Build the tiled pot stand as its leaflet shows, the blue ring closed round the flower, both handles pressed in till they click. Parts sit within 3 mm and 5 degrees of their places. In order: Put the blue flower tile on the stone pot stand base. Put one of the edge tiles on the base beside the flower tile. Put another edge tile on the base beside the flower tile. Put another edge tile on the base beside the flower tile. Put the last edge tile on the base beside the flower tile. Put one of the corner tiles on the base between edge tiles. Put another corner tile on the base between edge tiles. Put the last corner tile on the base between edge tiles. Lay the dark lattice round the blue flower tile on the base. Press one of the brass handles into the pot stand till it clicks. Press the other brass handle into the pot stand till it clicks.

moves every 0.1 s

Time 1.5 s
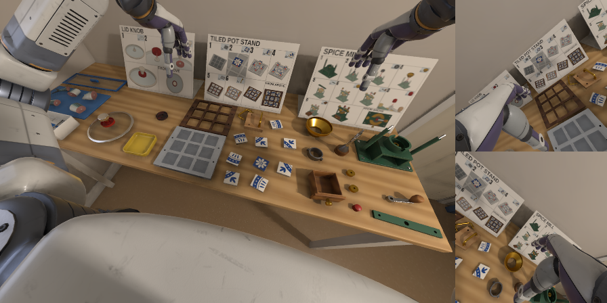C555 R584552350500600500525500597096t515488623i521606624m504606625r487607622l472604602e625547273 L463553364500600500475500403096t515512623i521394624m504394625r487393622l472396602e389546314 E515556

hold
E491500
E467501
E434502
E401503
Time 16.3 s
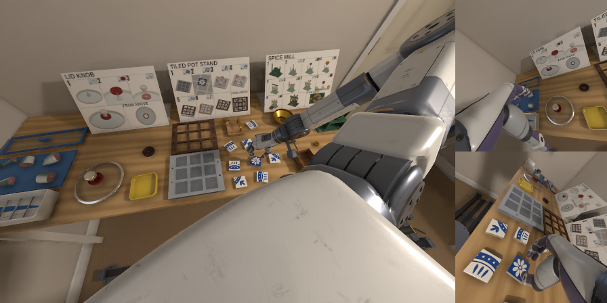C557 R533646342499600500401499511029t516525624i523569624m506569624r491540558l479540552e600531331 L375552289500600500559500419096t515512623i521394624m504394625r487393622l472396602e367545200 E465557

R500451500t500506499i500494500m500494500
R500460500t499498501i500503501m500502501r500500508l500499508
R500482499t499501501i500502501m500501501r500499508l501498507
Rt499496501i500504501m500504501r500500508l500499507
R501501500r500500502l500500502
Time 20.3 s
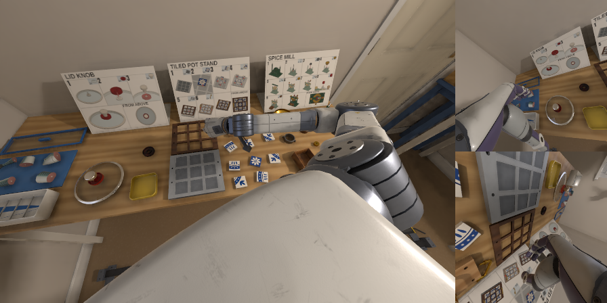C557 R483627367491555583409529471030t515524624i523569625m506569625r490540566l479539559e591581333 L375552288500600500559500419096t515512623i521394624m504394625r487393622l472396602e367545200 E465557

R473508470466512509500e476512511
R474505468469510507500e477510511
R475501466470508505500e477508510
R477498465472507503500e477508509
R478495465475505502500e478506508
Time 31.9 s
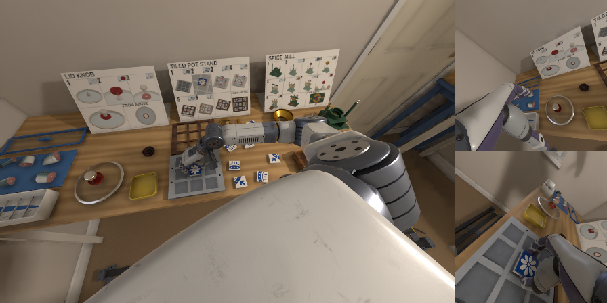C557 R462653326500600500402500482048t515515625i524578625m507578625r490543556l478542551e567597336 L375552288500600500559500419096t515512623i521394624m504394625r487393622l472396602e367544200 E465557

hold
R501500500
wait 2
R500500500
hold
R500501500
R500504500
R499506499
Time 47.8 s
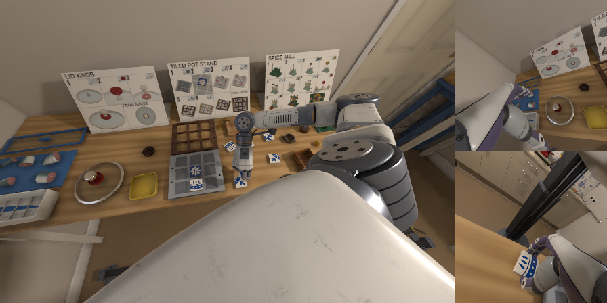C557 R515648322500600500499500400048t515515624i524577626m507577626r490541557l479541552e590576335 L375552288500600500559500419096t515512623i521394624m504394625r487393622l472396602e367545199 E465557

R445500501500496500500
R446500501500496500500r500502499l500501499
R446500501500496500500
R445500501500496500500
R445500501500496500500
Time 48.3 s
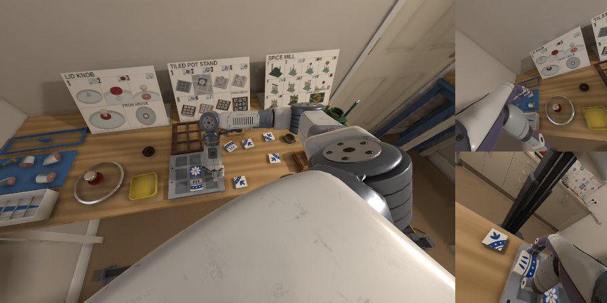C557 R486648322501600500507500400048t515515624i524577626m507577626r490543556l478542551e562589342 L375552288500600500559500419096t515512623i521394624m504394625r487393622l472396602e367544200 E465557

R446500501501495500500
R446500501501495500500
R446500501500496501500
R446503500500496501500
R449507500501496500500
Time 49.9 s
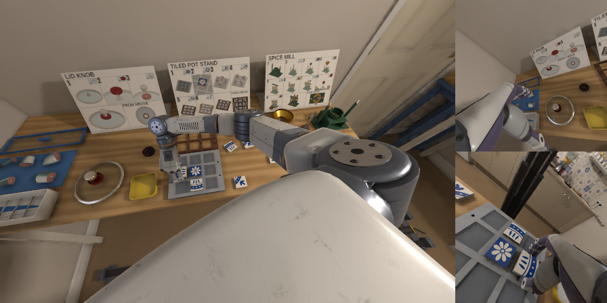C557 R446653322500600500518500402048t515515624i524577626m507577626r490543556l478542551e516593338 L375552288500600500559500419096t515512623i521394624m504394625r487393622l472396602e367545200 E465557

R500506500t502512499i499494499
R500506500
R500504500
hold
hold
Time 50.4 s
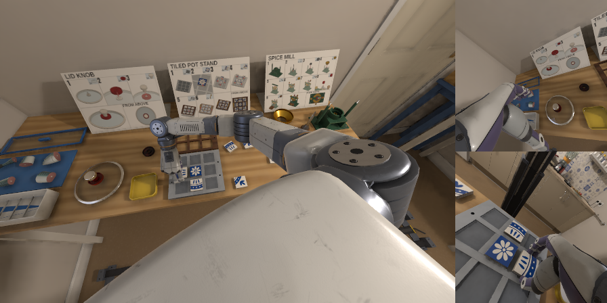C557 R446655322500600500518500402048t516514624i524577626m507577626r490543556l478542551e516593337 L375552288500600500559500419096t515512623i521394624m504394625r487393622l472396602e367545200 E465557

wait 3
Rt500513498
R500500500500499500500
hold
hold
Rt500509499i500496499m500495498
Rt500503500i500499500m500498500
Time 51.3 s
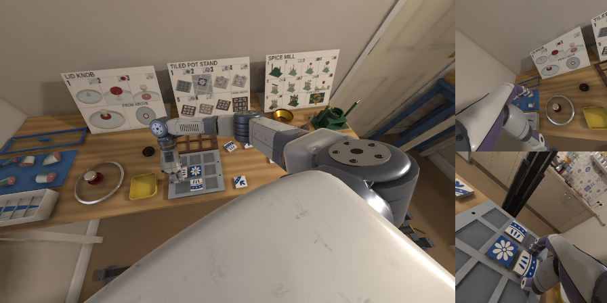C557 R446656322500600500518500402048t515514624i524577625m507577626r490543556l478542551e516593337 L375552288500600500559500419096t515512623i521394624m504394625r487393622l472396602e367545200 E465557

R500500499t500499500i500501500m500501500
Rt500497500i500503500m500503500
Rt500495500i500505500m500505500
Rt500492500i500508500m500510500r500498504l501498502
Rt500495500m500507500r500499504l500499503
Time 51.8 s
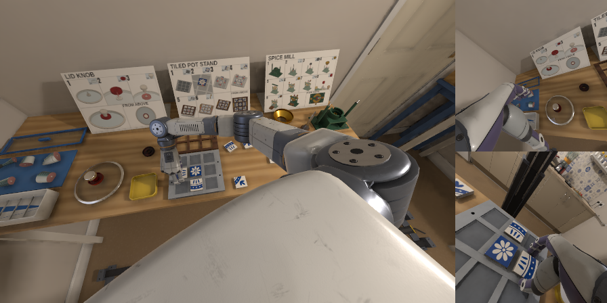C557 R446655322500600500518500402059t515509624i524583626m507583626r490543556l478542551e516594337 L375552288500600500559500419096t515512623i521394624m504394625r487393622l472396602e367545200 E465557

Rt500498500r500498507l501498506
R500499500i500501500r500500504l500499503
R500491500l501498503
R502482502500501500500r500500502l500499503
R512479510500506500500
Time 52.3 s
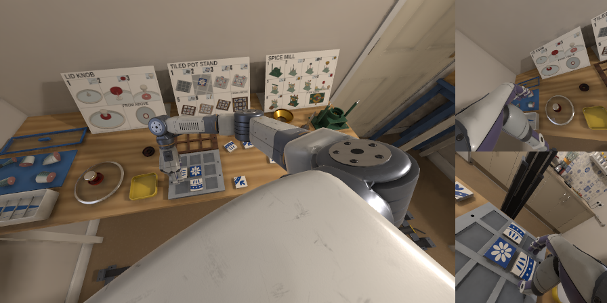C557 R446652322500600500518500402065t515507624i524586626m507587626r490541563l479539557e517592338 L375552288500600500559500419096t515512623i521394624m504394625r487393622l472396602e367545200 E465557

R525483518500513500500r500500502
R536490525500519500500r500500502
R542496530500522500500
R544499531499524500500r500499501
R543500531499524500500r500499501e557493503
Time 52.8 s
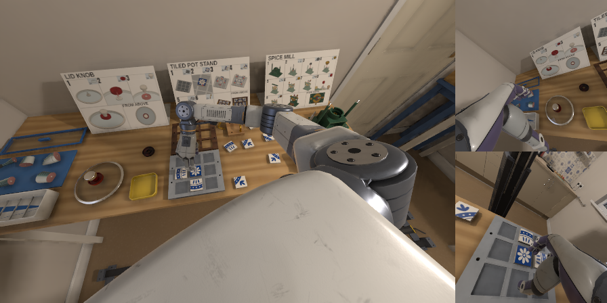C557 R464647335500600500484500401065t515507624i524586626m507587626r490541566l478539559e542591343 L375552288500600500559500419096t515512623i521394624m504394625r487393622l472396602e367545199 E465557

R543500531500524500500e555490500
R544500531500524500500e553489497
R544501531500523500500
R543501531500523500500
R543504531500523500500
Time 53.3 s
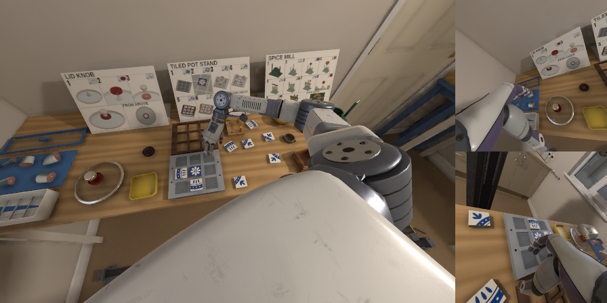C557 R485647351500600500447500415065t515507624i524586626m507587626r490540566l478539559e570586342 L375552288500600500559500419096t515512623i521394624m504394625r487393622l472396602e367545199 E465557

R541507529500522500500
R534512523500518500500
R524514517500513500500
R512510509501507500500
R504504503
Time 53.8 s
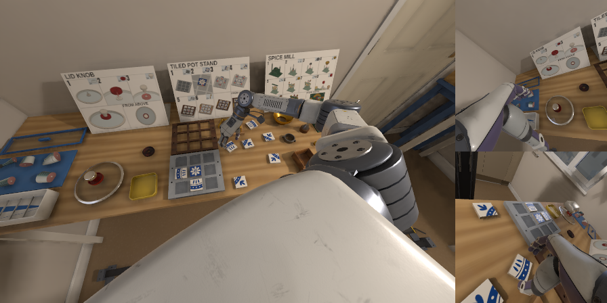C557 R502652363500600500423500437065t515507624i524586626m507587626r490540566l478539559e582583337 L375552288500600500559500419096t515512623i521394624m504394625r487393622l472396602e367545199 E465557

hold
hold
hold
R499510500
R499519499
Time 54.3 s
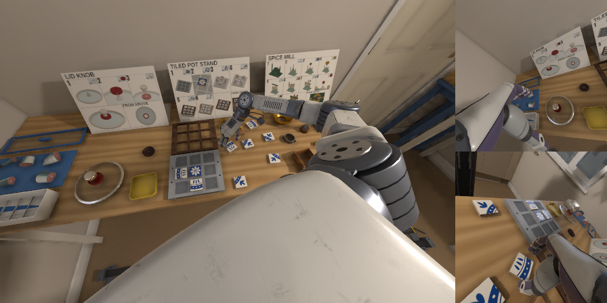C557 R502655364500600501422501437065t515507624i524586626m507587626r490540566l478539559e582583337 L375552288500600500559500419096t515512623i521394624m504394625r487393622l472396602e367545200 E465557

R499520499499500500500
R500515500
R500508500
hold
hold
Rt500506500i500494500m500494500
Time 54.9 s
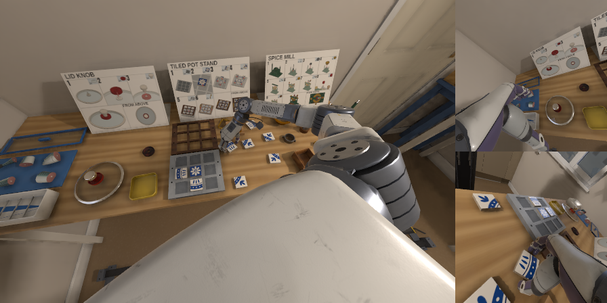C557 R502660363500600500422500437065t515507624i524586626m507587626r490540566l478539559e580586337 L375552288500600500559500419096t515512623i521394624m504394625r487393622l472396602e367545200 E465557

Rt500512500i500488500m500488500
Rt500512500i500488500m500488500
Rt500511500i500488500m500488500
Rt500501500i500499500m500499500
Rt500506499i499499499m499498498r500500499
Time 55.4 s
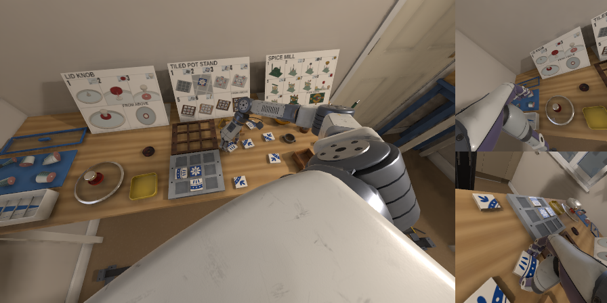C557 R502660363500600500422500437048t515513625i524576626m507576627r490540566l478539559e580586337 L375552288500600500559500419096t515512623i521394624m504394625r487393622l472396602e367545200 E465557

Rt501512498i499497499m499497498r500500497l501501497
Rt501513498
Rt501513498i500493499m500493498r500500497
Rt500512499m500493499r500500497l501500498
R500498500r500500497l500500498
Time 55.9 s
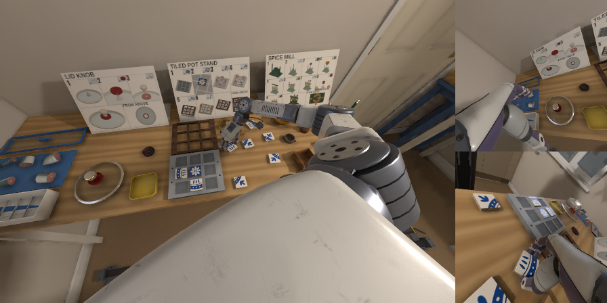C557 R502660363500600500422500437048t515515624i524577625m506577625r490540562l479540556e580586336 L375552288500600500559500419096t515512623i521394624m504394625r487393622l472396602e367544200 E465557

R500490500i499493499r500500497l500500498e502493503
R498481500
R491475497500502500500r500500497l500501498
R484475492500505500500
R472480486500510500500
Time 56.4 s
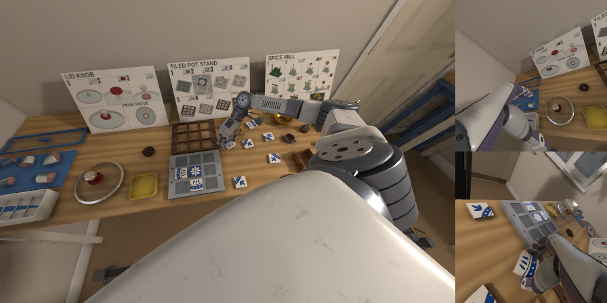C557 R498651362500600500420500439048t515514625i524577625m506577626r491540558l479540553e582583338 L375552288500600500559500419096t515512623i521394624m504394625r487393622l472396602e367545200 E465557

R463488481500513500500r499501498l500501498
R457495479500514501500
R457498479500514501500
R457500479500514500500r500502499e481509505
R457500479500514500500
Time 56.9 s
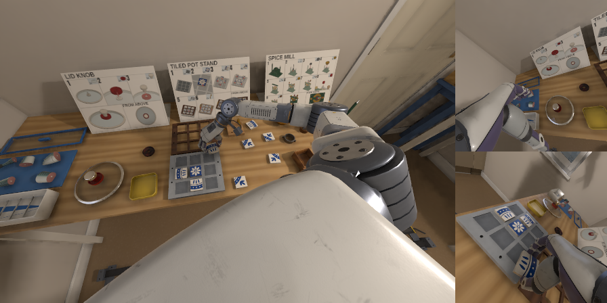C557 R478648351500600500408500461048t515514625i524577625m506577626r490541556l478541551e575586339 L375552288500600500559500419096t515512623i521394624m504394625r487393622l472396602e367545200 E465557

R458502479500514501500
R460506480500514501500
R469511484500511500500
R479513489500507500500
R490509495
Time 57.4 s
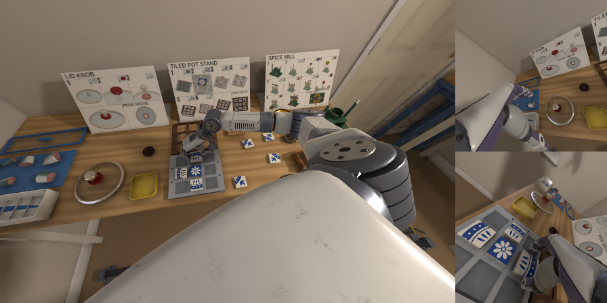C557 R460652342500600500402500481048t515514625i524577625m506577626r490542556l478541551e563594339 L375552288500600500559500419096t515512623i521394624m504394625r487393622l472396602e367544200 E465557

hold
hold
R501500500500501500500
hold
hold
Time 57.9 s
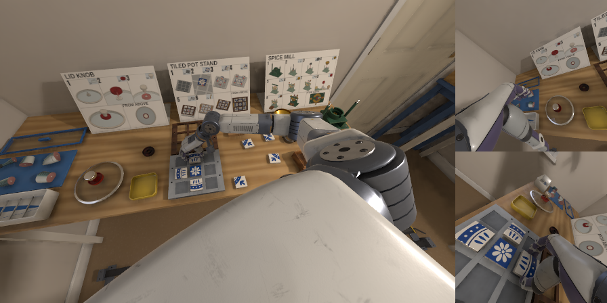C557 R459653341500600500402500482048t515514625i524577625m506577626r490542556l478541551e563594339 L375552288500600500559500419096t515512623i521394624m504394625r487393622l472396602e367544200 E465557

R500499500
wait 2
R500500500
R500502500
R500505500
R500507500500499500500
R500506500
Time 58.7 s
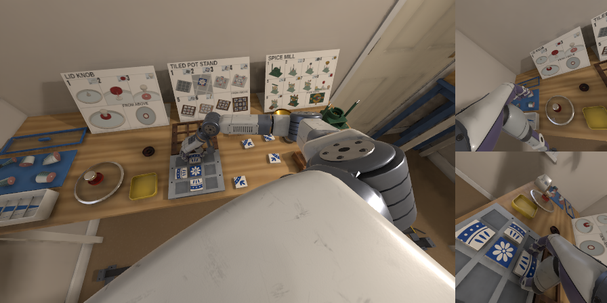C557 R459654341500600500402500482048t515514625i524577625m506577626r490542556l478541551e562595339 L375552288500600500559500419096t515512623i521394624m504394625r487393622l472396602e367544200 E465557

R499504500
hold
R500500500
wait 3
Rt500506499i500497500m500497499
Rt500501500i500499500m500499500
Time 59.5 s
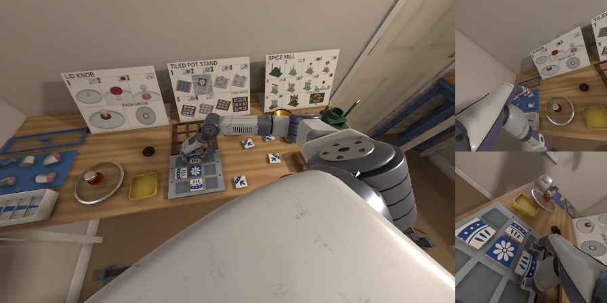C557 R459656341500600500402500481048t515514625i524577625m506577626r490542556l478541551e562595338 L375552288500600500559500419096t515512623i521394624m504394625r487393622l472396602e367544200 E465557

Rt500498500i500502500m500502500
Rt500496500i500504500m500504500
Rt500492500i500509500m500510500r500499502l500499501
Rt500494500r500497503l500498505
Rt500497500m500505500r500498506l500499504
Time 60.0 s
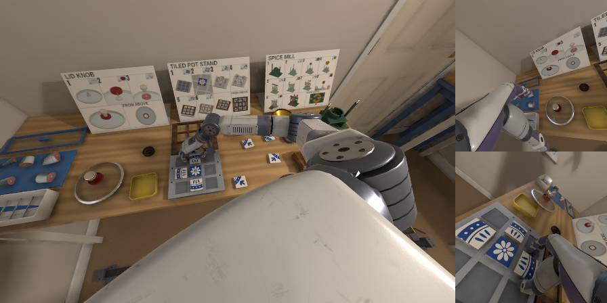C557 R459655341500600500402500481063t515507625i524585625m506586626r490541558l478540552e562595338 L375552288500600500559500419096t515512623i521394624m504394625r487393622l472396602e367544200 E465557

Rr500499504l500499503
R500495500r500500503l501499504
R500486500r500500502l501499504
R503477503500502500500r500500502l501500504
R510471507500505500500r500500502
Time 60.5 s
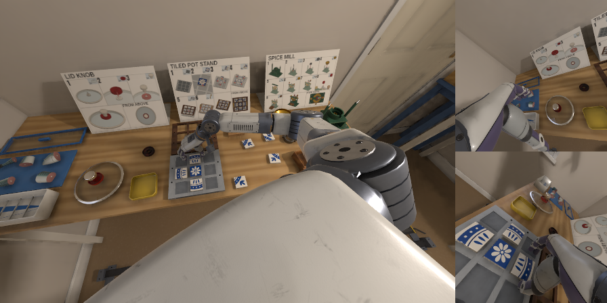C557 R459650342500600500402500483065t515507625i524586625m506587626r490540563l479539559e563593339 L375552288500600500559500419096t515512623i521394624m504394625r487393622l472396602e367544200 E465557

R520475515500509500500r500500502
R532486525500514500500r500500502
R539495531500518500500r500500502
R542499534500520500500
R542500533500519500500
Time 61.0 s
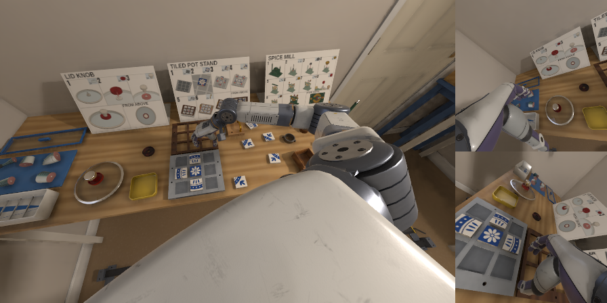C557 R475643355500600500400500509065t515507625i524586625m506587626r490540566l479539560e579585338 L375552288500600500559500419096t515512623i521394624m504394625r487393622l472396602e367544199 E465557

R542501533500519500500e530479492
R541500533500519500500
R541500534500520500500
R542500534500520500500
R541500533500519500500
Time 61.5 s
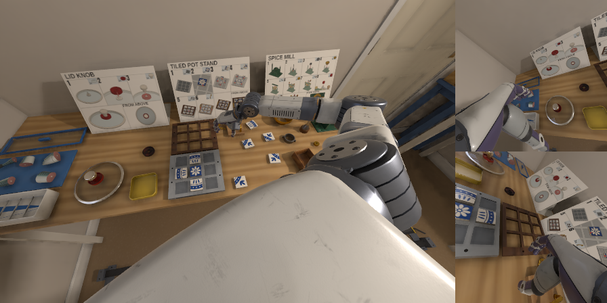C557 R497643373500600500410500544065t515507625i524586625m506587626r490540566l479539560e593575333 L375552288500600500559500419096t515512623i521394624m504394625r487393622l472396602e367545200 E465557

R542500533500519500500
R542500533500520500500
R541500533500520500500
R541501533500519499500
R540504533501519499500
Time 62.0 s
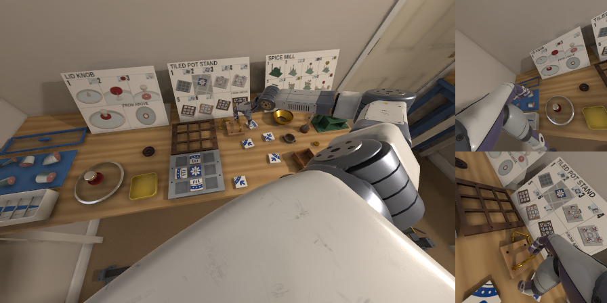C557 R519643391500600500431500572065t515507625i524586625m506587626r490540566l479539560e600568330 L375552288500600500559500419096t515512623i521394624m504394625r487393622l472396602e367545200 E465557

R540510532500518500500
R532516526500515500500
R518523515500509500500
R507522506
R501511501
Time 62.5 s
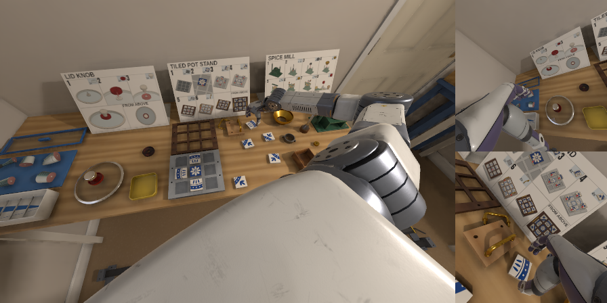C557 R532651402499600499448500586065t515507625i524586625m506587626r490540566l479539560e600570329 L375552288500600500559500419096t515512623i521394624m504394625r487393622l472396602e367545200 E465557

R500502500501500499500
hold
hold
hold
R500510500
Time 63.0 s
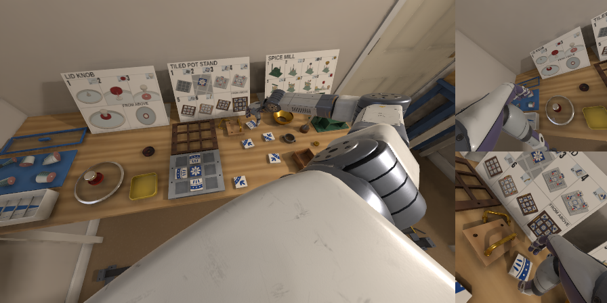C557 R532652402500600500448500586065t515507625i524586625m506587626r490540566l479539560e600571329 L375552288500600500559500419096t515512623i521394624m504394625r487393622l472396602e367545200 E465557

R500519500
R500521500
R500515501
R500508500
hold
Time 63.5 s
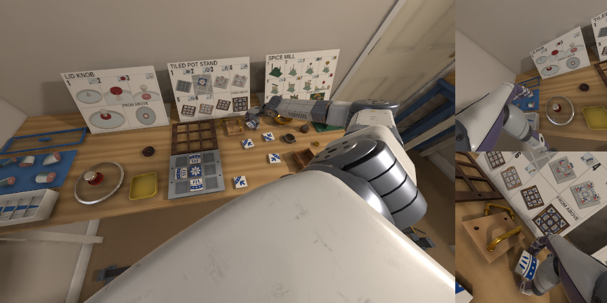C557 R532660402500600500448500586065t515507625i524586625m506587626r490540566l479539560e598576329 L375552288500600500559500419096t515512623i521394624m504394625r487393622l472396602e367544199 E465557

hold
hold
Rt500506500i500494500m500494500
Rt500512500i500488500m500488500
Ri500488500m500488500
Rt500511500i500488500m500488500
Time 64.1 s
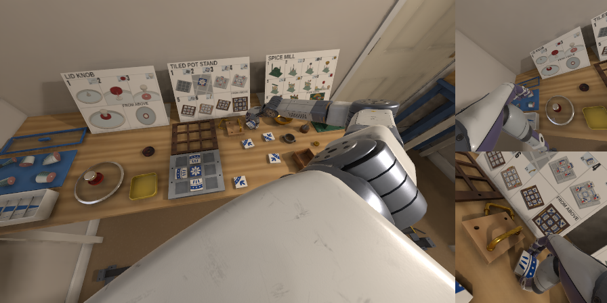C557 R532660402500600500448500586049t515514625i524577626m506577626r490540566l479539560e598575329 L375552288500600500559500419096t515512623i521394624m504394625r487393622l472396602e367545200 E465557

Rt500501500i500499500m500499499
Rt501506499i499499499m500498498r500500499l500500499
Rt501512498i499498499m500497498r500500497l500500497
Rt501513498i499496499
Rt501513499i500493500m500493499r500500497l501500497
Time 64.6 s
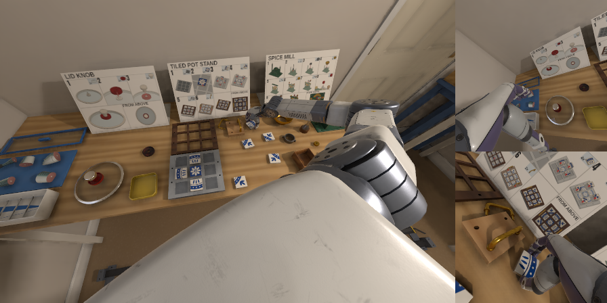C557 R532660402500600500448500586048t515515624i524578625m507578625r490540563l479539557e598575329 L375552288500600500559500419096t515512623i521394624m504394625r487393622l472396602e367545200 E465557

Rr500500497l501501498
R499498500i500493499l501501498
R499490500r500500497l500500498
R500480500r500500497l500500498
R499470498500501500500
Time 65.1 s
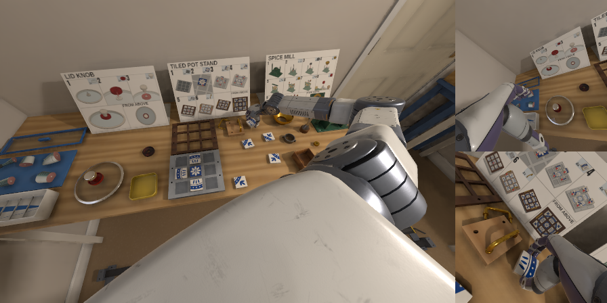C557 R532655402500600500448500586048t515514625i524577625m507577626r490540559l479540554e599573329 L375552288500600500559500419096t515512623i521394624m504394625r487393622l472396602e367544199 E465557

R495465493r500501498l500501498
R485471480500503500500
R475482468499505500500
R469492460499505500500r499501499l500501499e501500499
R469498459500505500500e497506501
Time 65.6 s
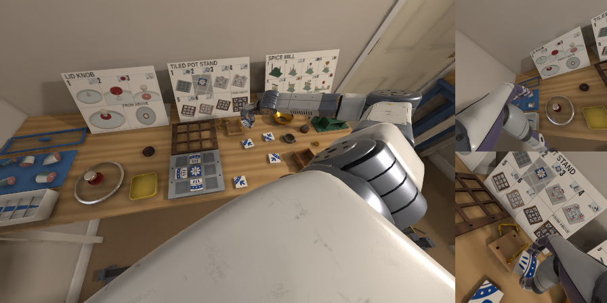C557 R522644388500600500455500589048t515514625i524577625m507577626r490541557l478541552e602568328 L375552288500600500559500419096t515512623i521394624m504394625r487393622l472396602e367545200 E465557

R468500458500506500500
R468500458500506500500r500501499l500500499
R468500458499506500500
R467500457499506500500
R468500458500506500500
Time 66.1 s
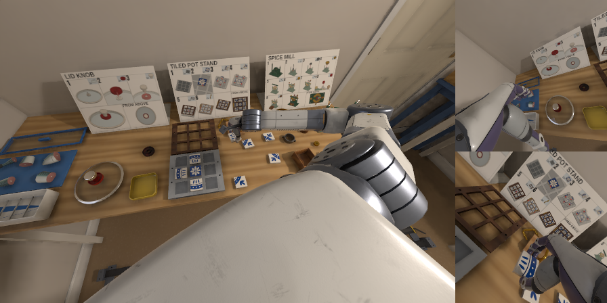C557 R505644365500600500465500594048t515514625i524577625m507577626r490542556l478542551e596579329 L375552288500600500559500419096t515512623i521394624m504394625r487393622l472396602e367544200 E465557

R468501458500506500500
R468501458499506500500e470535501
R467500458499506500500e465536500
R467500458500506500500e461537498
R468501458500505500500
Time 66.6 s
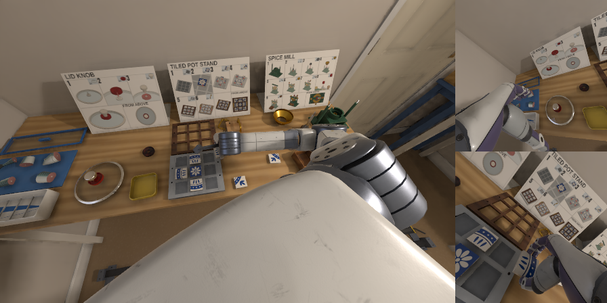C557 R488644342499600500476500597048t515514625i524577625m507577626r490542556l478542551e580598328 L375552288500600500559500419096t515512623i521394624m504394625r487393622l472396602e367545199 E465557

R469505459500505500500
R472512463500505499500
R481520475500504499500
R490523486
R497516495
